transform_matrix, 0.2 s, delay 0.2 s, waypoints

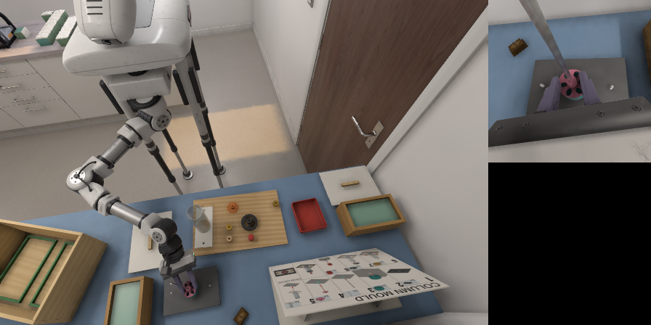R 887 85 62, 71 17 -69, 24 -97 0, 32. Base. Camera 984 314 932, -55 3 -83, 15 99 -5
matrix: 0.665 0.239 0.708 0.887 0.165 -0.971 0.172 0.085 0.728 0.002 -0.685 0.062; gripper: 0.032
base: 0.000 0.000 0.000

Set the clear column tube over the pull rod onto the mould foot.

matrix: 0.669 0.233 0.706 0.866 0.160 -0.972 0.170 0.078 0.726 -0.001 -0.688 0.082
base: -0.001 0.000 0.000
